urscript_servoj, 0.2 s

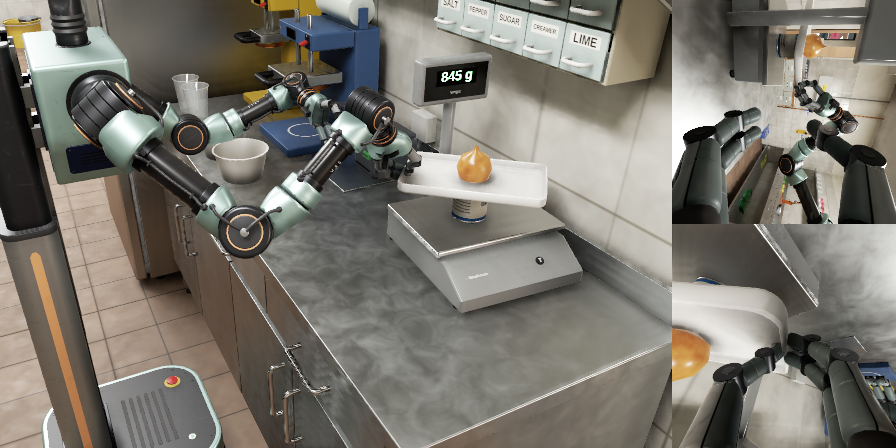R joints 38 35 96 54 -95 -130, 639 -348 205, 56 32 -77, -70 68 -23, 0, tips 0 -7 145, 12 10 146, -12 7 146. L joints 41 -12 70 -113 88 -68, 618 -84 206, 5 -98 -21, 1 -21 98, 50, tips 0 34 145, 12 -33 147, -12 -33 147. Torso joints 685. Camera -35 -1370 761, 39 78 -49, 89 -45 0
servoj([0.6545, 0.6102, 1.6673, 0.9365, -1.6525, -2.2628]) # right
rq_move(255) # right
set_thumb([0.000, -0.007, 0.145]) # right
set_index([0.012, 0.010, 0.146]) # right
set_middle([-0.012, 0.007, 0.146]) # right
servoj([0.7168, -0.2044, 1.2283, -1.9790, 1.5303, -1.1790]) # left
rq_move(154) # left
set_thumb([0.000, 0.034, 0.145]) # left
set_index([0.012, -0.033, 0.147]) # left
set_middle([-0.012, -0.033, 0.147]) # left
set_torso([0.685])

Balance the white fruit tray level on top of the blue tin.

servoj([0.6607, 0.6078, 1.6571, 0.9380, -1.6586, -2.2641]) # right
set_thumb([0.000, -0.004, 0.144]) # right
set_index([0.012, 0.008, 0.145]) # right
set_middle([-0.012, 0.005, 0.145]) # right
servoj([0.7172, -0.2043, 1.2273, -1.9791, 1.5300, -1.1793]) # left
